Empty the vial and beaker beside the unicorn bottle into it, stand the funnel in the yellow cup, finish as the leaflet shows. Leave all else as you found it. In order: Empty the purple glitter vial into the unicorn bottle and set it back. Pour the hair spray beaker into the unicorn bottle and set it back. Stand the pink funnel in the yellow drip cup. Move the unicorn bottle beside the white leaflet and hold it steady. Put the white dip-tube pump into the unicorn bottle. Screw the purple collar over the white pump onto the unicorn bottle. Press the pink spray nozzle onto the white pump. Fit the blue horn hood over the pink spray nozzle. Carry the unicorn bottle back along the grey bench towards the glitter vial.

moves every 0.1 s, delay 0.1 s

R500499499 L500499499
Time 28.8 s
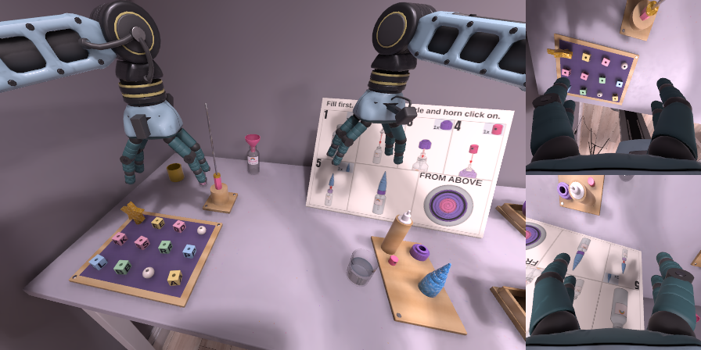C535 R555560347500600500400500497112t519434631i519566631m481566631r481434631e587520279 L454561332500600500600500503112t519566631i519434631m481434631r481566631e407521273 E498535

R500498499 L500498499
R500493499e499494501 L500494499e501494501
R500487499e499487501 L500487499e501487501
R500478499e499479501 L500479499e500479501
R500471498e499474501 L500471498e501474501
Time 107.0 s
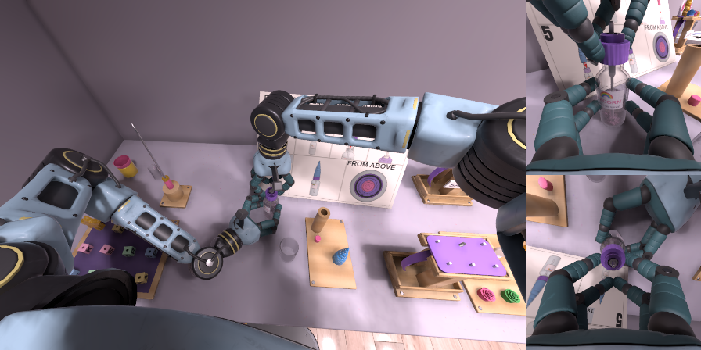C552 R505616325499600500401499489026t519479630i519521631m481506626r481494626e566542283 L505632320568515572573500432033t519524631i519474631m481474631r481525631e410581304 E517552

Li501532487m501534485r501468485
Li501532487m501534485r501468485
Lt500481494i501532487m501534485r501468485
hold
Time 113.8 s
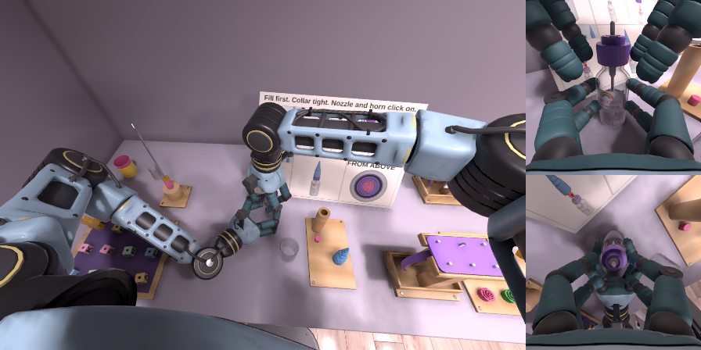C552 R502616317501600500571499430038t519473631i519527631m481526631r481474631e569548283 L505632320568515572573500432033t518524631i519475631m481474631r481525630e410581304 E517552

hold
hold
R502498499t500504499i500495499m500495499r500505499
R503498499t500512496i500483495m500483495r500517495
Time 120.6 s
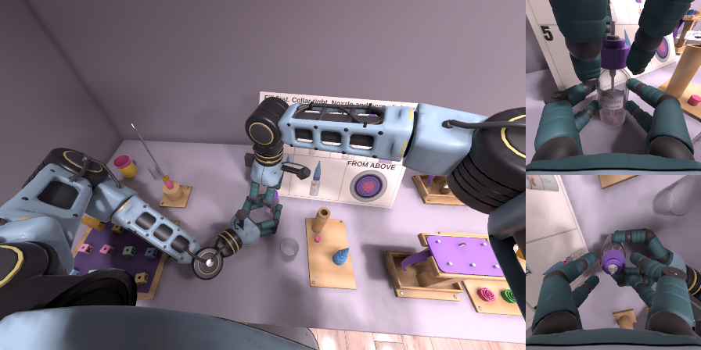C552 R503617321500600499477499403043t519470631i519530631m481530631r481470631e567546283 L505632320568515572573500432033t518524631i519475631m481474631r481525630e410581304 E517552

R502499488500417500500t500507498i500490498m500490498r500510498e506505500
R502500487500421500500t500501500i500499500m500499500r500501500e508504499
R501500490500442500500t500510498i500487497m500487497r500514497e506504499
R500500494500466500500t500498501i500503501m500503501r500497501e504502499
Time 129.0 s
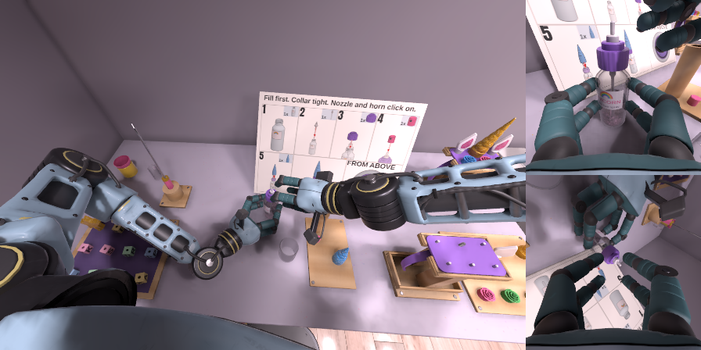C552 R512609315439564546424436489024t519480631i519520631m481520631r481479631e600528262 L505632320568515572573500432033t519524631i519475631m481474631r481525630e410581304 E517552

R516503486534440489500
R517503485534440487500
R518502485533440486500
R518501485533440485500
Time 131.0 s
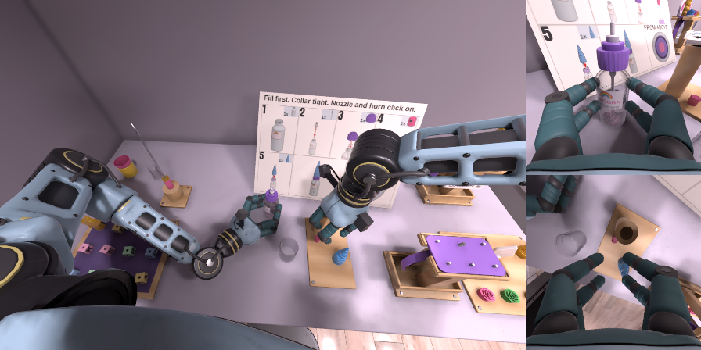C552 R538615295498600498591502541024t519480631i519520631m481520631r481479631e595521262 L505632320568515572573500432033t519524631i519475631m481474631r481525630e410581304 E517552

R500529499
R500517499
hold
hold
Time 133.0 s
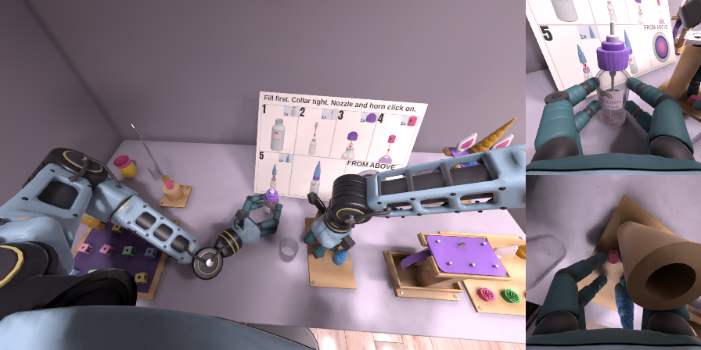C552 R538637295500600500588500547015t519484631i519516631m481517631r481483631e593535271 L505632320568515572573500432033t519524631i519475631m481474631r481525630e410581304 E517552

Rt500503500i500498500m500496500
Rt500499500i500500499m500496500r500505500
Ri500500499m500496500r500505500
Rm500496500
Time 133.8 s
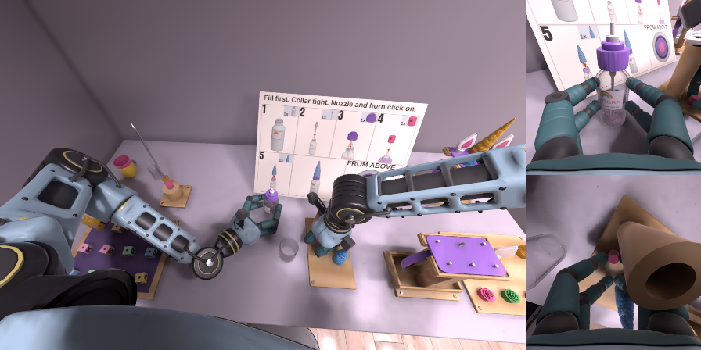C552 R538637295500600500588500547014t519485631i519515631m481508631r481494631e593535271 L505632320568515572573500432033t519524631i519475631m481474631r481525630e410581304 E517552

Rt500505498i500494498m500495497r500505497 Lt499481493i501531487m501534484r501468486
Rt500508497i500489496m500490495r500510495
Rt500508497i500488496m500489495r500512494
hold
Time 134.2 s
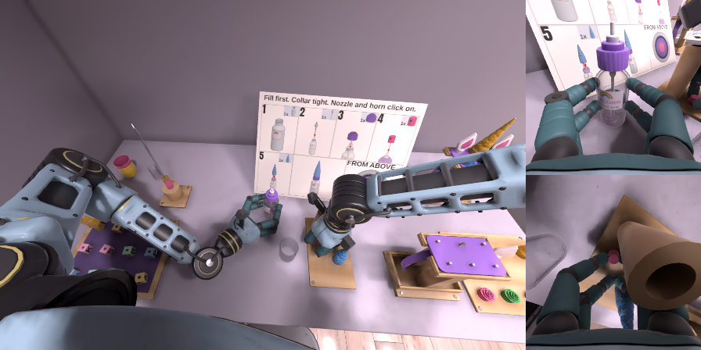C552 R538637295500600500588500547011t519487631i519514631m481507631r481495631e593535271 L505632320568515572573500432033t518524631i519475631m481474631r481525630e410581304 E517552

hold
R498486498
R496471496
R494456494
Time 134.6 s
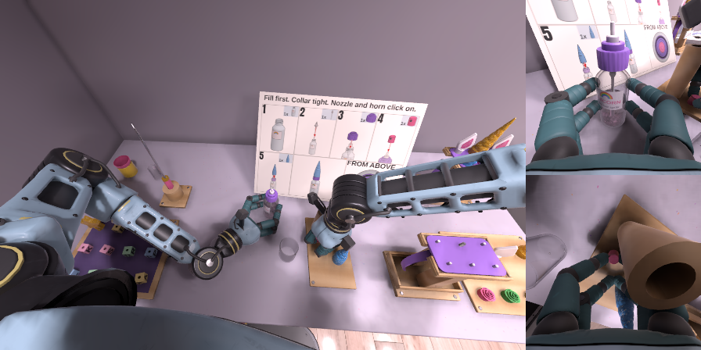C552 R538637295500600500588500547010t519487631i519514631m481507631r481495631e593534271 L505632320568515572573500432033t518524631i519475631m481474631r481525630e410581304 E517552

R492450493500499500500
R490452497500496500500
R486458504500491500500
R477464518500482500500
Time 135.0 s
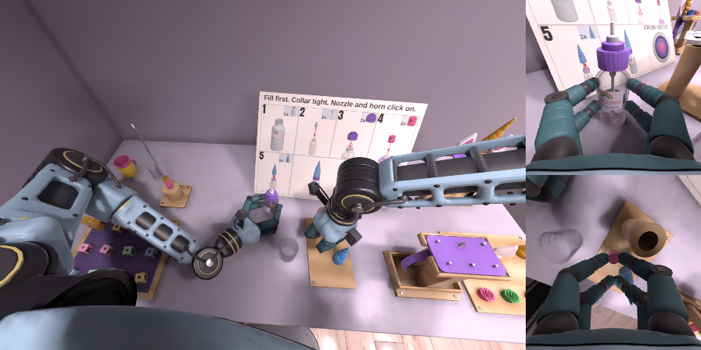C552 R536623294500600500588500548010t519487631i519514631m481507631r481495631e595528266 L505632320568515572573500432033t518524631i519475631m481474631r481525630e410581304 E517552

R467467530499471499500
R458468541499462499500e464504524
R452468547500456500500e459507526
R452471548500455501500e456509525
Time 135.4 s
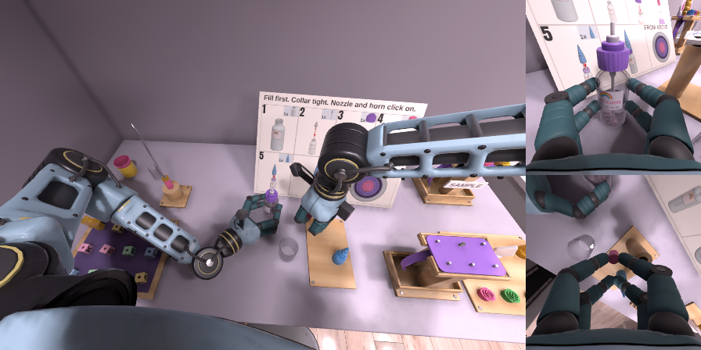C552 R528612301501600500573500569010t519487631i519514631m481507631r481495631e589526270 L505632320568515572573500432033t518524631i519475631m481474631r481525630e410581304 E517552

R455475545501458501500e458513523
R464486535501466501500e464513518
R474496525501475501500
R485502514501485501500
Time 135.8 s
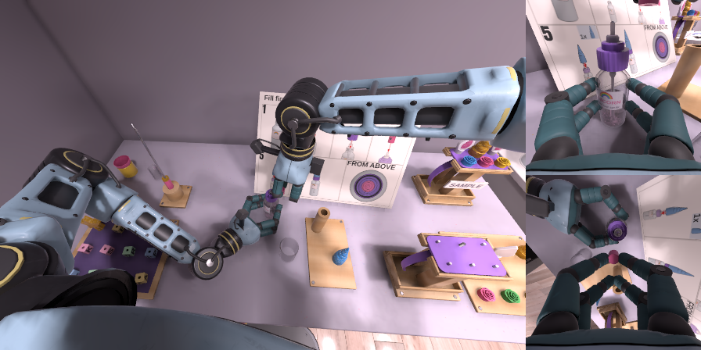C552 R514604316501600499535500594010t519487631i519514631m481507631r481495631e576530277 L505632320568515572573500432033t518524631i519475631m481474631r481525630e410581304 E517552

R493503507
hold
hold
hold
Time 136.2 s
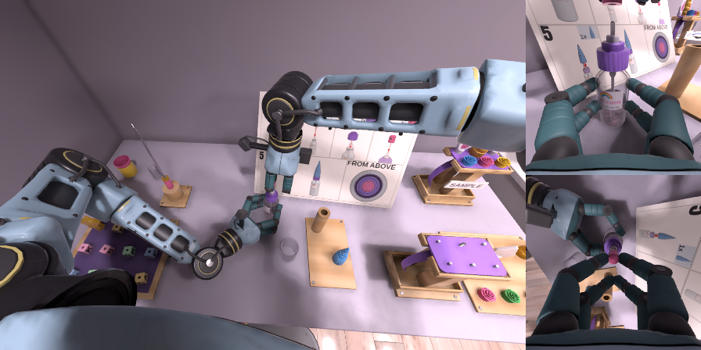C552 R510604319500600500523500597010t519487631i519514631m481507631r481495631e572532279 L505632320568515572573500432033t518524631i519475631m481474631r481525630e410581304 E517552

hold
R501503498
R502505497
R502507497
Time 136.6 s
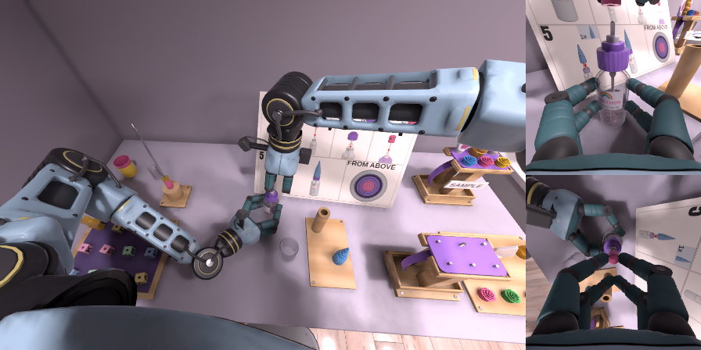C552 R510605319500600500523500597010t519487631i519514631m481507631r481495631e572532279 L505632320568515572573500432033t518524631i519475631m481474631r481525630e410581304 E517552

R501506498
R501506499
R500505499
hold
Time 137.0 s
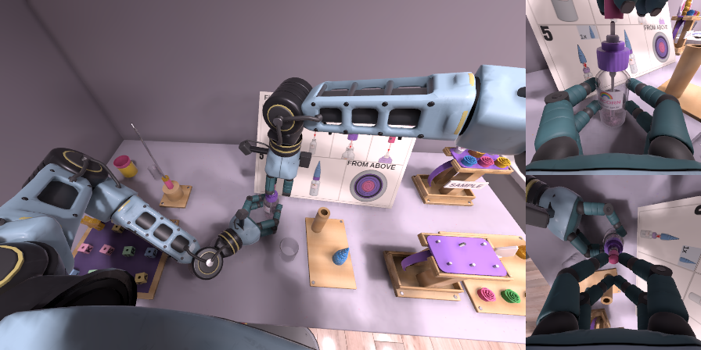C552 R510607319500600500523500597010t519487631i519514631m481507631r481495631e573533279 L505632320568515572573500432033t518524631i519475631m481474631r481525630e410581304 E517552

hold
hold
R501501499
Rt500509497i500485494m500487494r500514493
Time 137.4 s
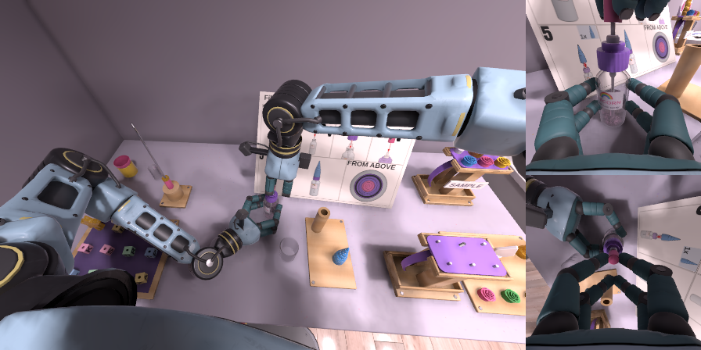C552 R510608319500600500523500597010t519488631i519514631m481507631r481495631e573533279 L505632320568515572573500432033t518524631i519475631m481474631r481525630e410581304 E517552

R501503499t500518491i500472484m500474483r500527482
R501505499t500527484i500460470m500462469r500538468
R500506499t500529482i500458467m500460465r500540464
R500507499
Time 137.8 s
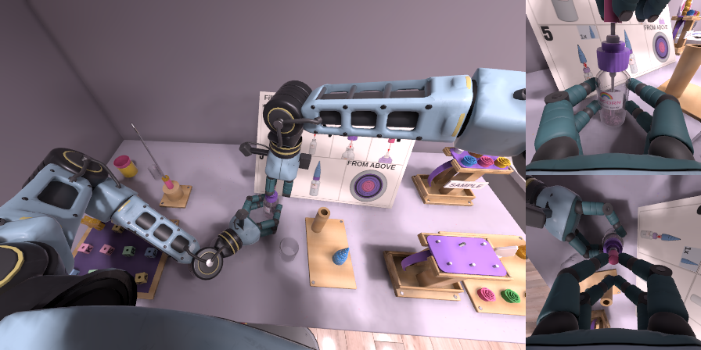C552 R510608319500600500523500597008t519488630i519512630m481506630r481496630e573533279 L505632320568515572573500432033t518524631i519475631m481474631r481525630e410581304 E517552

R500508499t500529482r500539464
R501509499
hold
R501505499
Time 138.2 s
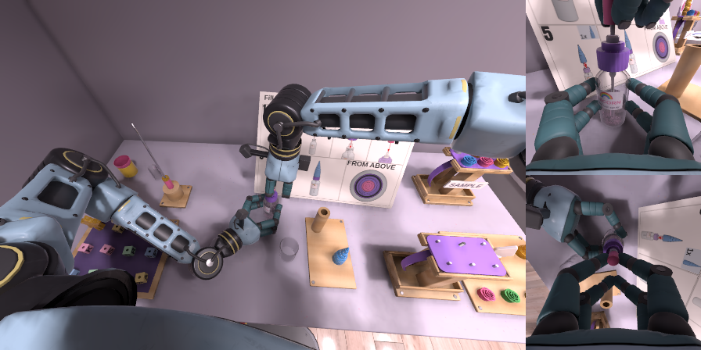C552 R510609319499600500523500597007t518489630i519512630m481506630r481496630e573534280 L505632320568515572573500432033t518524631i519475631m481474631r481525630e410581304 E517552

hold
hold
R501506499
R501508499499500499500
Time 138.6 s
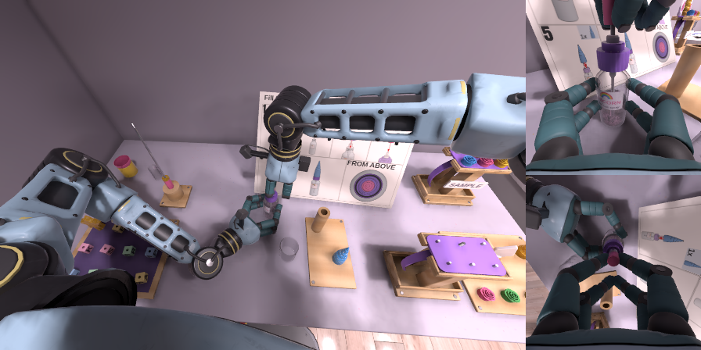C552 R510610319499600501523500597007t518489630i519512630m481506630r481496630e573534280 L505632320568515572573500432033t518524631i519475631m481474631r481525630e410581304 E517552

hold
hold
hold
R501508499
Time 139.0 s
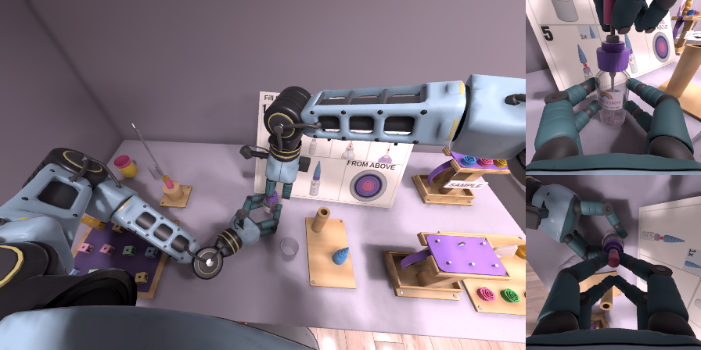C552 R510610319499600500523500597006t518489629i519512630m481506630r481496630e573534280 L505632320568515572573500432033t518524631i519475631m481474631r481525630e410581305 E517552

R501510499
R501510499499500499500
hold
hold
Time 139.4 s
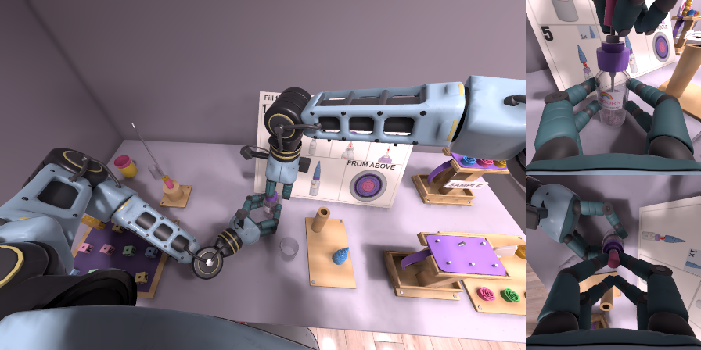C552 R510611319499600500523500597006t518490629i519512630m481506630r481496630e573535280 L505632320568515572573500432033t518524631i519475631m481474631r481525630e410581305 E517552

R501505499
R501503499
R500501499
R500499499 Lt500485496i500524491m500526490r500475491
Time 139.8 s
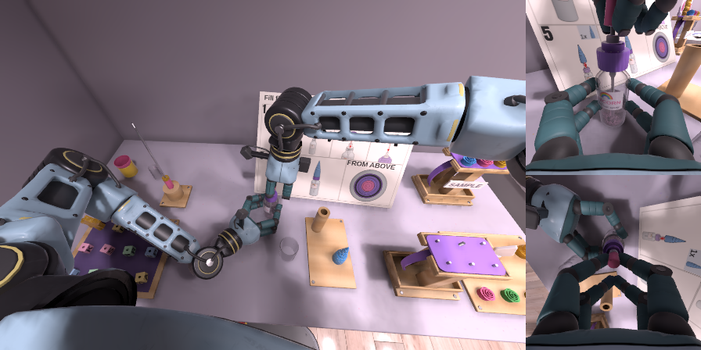C552 R510611319499600500523500597006t518490629i519512630m481506630r481496630e573535280 L505632320568515572573500432033t518524631i519475631m481474631r481525630e410581305 E517552

R500499499 Lt500495499i500509498m500509498r500491498
Lt500501500i500499500m500499500r500501500
Lt500503500i500497500m500497500r500503500
Lt500505500i500495500m500495500r500505500
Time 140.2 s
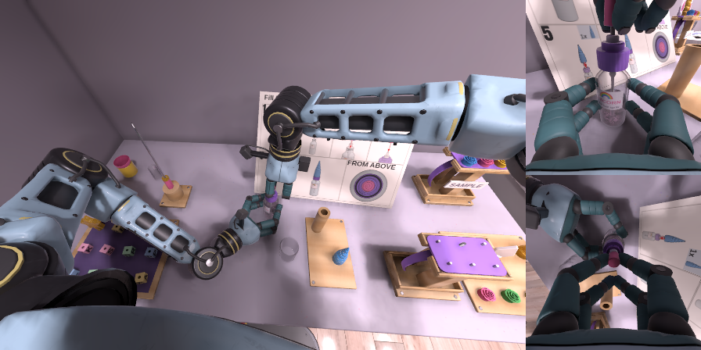C552 R510610319500600500523501597006t518490629i519512630m481506630r481496630e573534280 L505632320568515572573500432035t518525631i519473631m481472631r481526631e410581304 E517552

Lt500509500i500492500m500492500r500509500
Li500494500m500495500r500507500
R501500499 Lt500504500r500504500
L500498499i500499500
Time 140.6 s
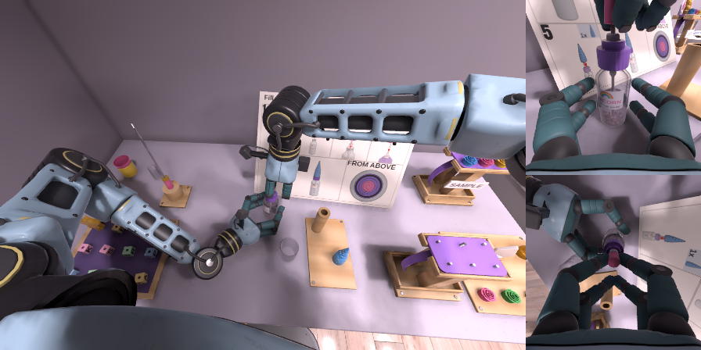C552 R510610319500600499523501597006t518490629i519512630m481506630r481496630e572534280 L505632320567515572573500432050t518533631i519467631m481466631r481533631e410581304 E517552

L500492499501499499500
L500484499503498497500t500499500i500501500m500501500r500499501
L500474498505497496500t500493499i500510498m500510499r500490499
L500468498506496494500t500495500i500505500m500505500r500495500
